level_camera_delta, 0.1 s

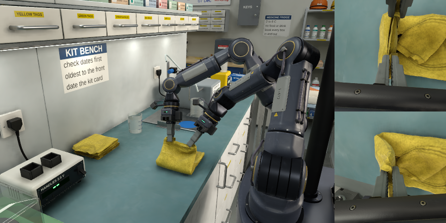R 17 460 960, -2 90 -44, 40 41 82, 7. L 97 460 916, -58 80 -13, 39 42 82, 3. Base. Camera 567, 0 33 94, 100 -1 0

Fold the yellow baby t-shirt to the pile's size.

R509507516496500502501 L508507516496500501498
